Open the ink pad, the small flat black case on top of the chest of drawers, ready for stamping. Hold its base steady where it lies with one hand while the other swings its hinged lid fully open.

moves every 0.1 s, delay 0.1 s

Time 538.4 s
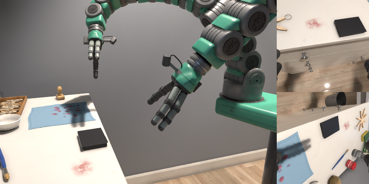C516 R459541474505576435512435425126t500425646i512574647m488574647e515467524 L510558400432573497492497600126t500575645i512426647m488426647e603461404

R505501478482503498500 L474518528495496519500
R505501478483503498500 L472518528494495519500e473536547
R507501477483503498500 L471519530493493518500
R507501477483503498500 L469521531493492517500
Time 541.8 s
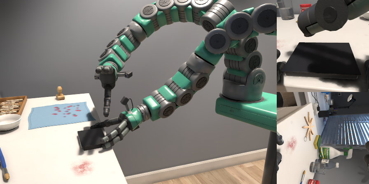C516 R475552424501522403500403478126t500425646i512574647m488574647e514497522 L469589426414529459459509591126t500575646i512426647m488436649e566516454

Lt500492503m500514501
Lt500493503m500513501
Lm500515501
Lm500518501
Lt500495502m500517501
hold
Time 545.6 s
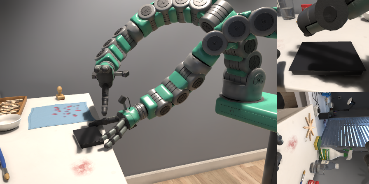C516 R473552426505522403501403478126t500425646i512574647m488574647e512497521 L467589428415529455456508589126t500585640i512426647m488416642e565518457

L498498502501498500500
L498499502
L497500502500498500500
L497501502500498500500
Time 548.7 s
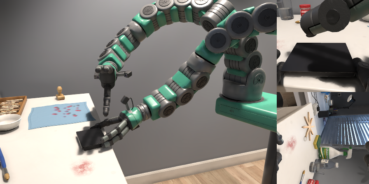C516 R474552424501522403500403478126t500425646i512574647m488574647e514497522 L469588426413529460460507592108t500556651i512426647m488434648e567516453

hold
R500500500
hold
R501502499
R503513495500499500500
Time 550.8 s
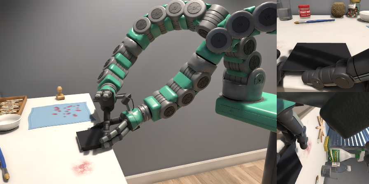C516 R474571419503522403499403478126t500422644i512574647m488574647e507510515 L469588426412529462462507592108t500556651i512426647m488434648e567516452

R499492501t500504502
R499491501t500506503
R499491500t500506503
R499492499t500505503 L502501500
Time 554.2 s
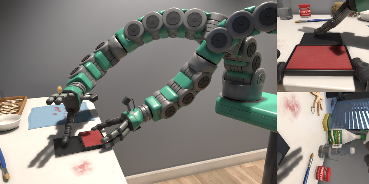C516 R445569407493530405498405470126t500425646i512574647m488574647e498512492 L470588426412529461462507592108t500555651i512426647m488434648e567516453

R500507500509500499500
R500506500
hold
R500495501t500498499
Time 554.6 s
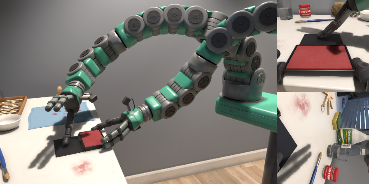C516 R444572407493541409497409460126t500428646i512574647m488574647e498508490 L470588426412529461462507592108t500555651i512426647m488434648e567516453

R501487503t500496499
R502477507
R503471512t500499500
R503470518t500501500
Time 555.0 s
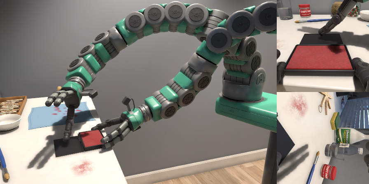C516 R445567409492541409497409460126t500424645i512574647m488574647e499504492 L470588426412529461462507592108t500555651i512426647m488434648e567516453

R503473521
R501483514
R500494506
hold
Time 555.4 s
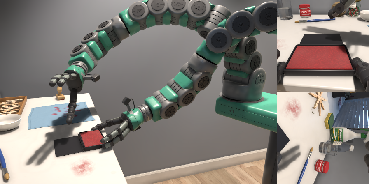C516 R446557416492540409497409460126t500425646i512574647m488574647e502496499 L470588426412529461462507592108t500555651i512426647m488434648e567516453

hold
Lt500498501m500497500
Lt500507499m500490497
Lt500505500m500488496
Lm500487495
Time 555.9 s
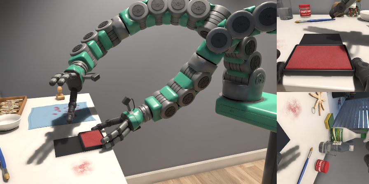C516 R446557416493540409497409460126t500425645i512574647m488574647e502496499 L470588426412529461462507592112t500557651i512426647m488430648e567516453

Lt500511497m500490496
Lt500517494m500492497
Lt500519492m500496498
Lt500516492
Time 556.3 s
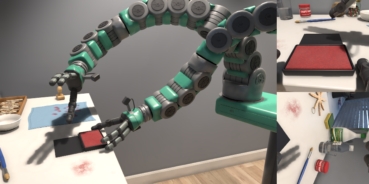C516 R446557416493540409497409460126t500425646i512574647m488574647e502496499 L470588426412529461462507592126t500568648i512426647m488417643e567516453

hold
Lt500506497
hold
hold
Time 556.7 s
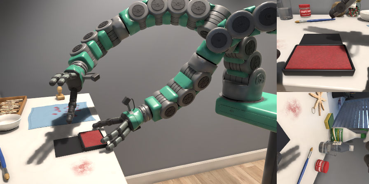C516 R446557416493540409497409460126t500425645i512574647m488574647e502496499 L470588426412529461462507592126t500584641i512426647m488415642e567516453

R499492510 L504491501t500490505m500511505
R498485520 L509482501500499500500
R498479528 L512475501
R499478530 L513473500500498500500
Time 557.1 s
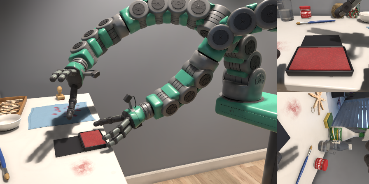C516 R445554420492540409497409460126t500425646i512574647m488574647e502494502 L472585426413529461461507592126t500579644i512426647m488422645e569513453

R499476531 L516473497
R498476531 L519475495500498500500
R497477530 L520474492
R498478530 L521476492500498500500
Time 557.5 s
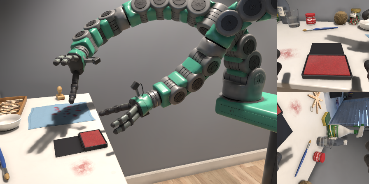C516 R444544433492541409497409460126t500425645i512574647m488574647e505488511 L479574425413529459460507591126t500575646i512426647m488426647e575502454

R499481526 L520479490
R498484521 L517483492
R499491512 L509490494
L503496498500499500500
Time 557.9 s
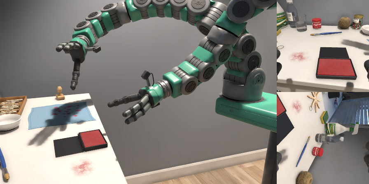C516 R443536443492541409497409460126t500425645i512574647m488574647e506484518 L487565422414529458458507591126t500575646i512426647m488426647e582492452

hold
hold
hold
hold
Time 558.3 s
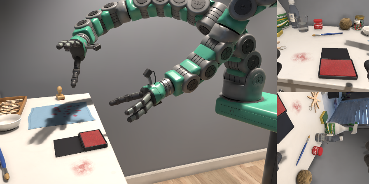C516 R443535445493540409497409460126t500425645i512574647m488574647e506484519 L488564421414529458458507590126t500575646i512426647m488426647e582491452

hold
hold
hold
hold
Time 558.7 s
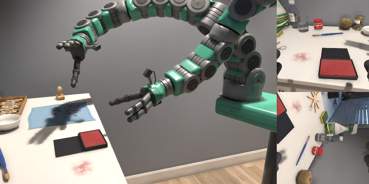C516 R443535445493540409497409460126t500425645i512574647m488574647e506484519 L488564421414529458458507590126t500575646i512426647m488426647e582491452

hold
hold
hold
hold
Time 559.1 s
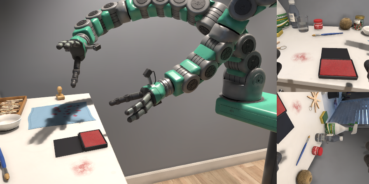C516 R443535445493540409497409460126t500425645i512574647m488574647e506484519 L488564421414529458458507590126t500575646i512426647m488426647e582491452

done
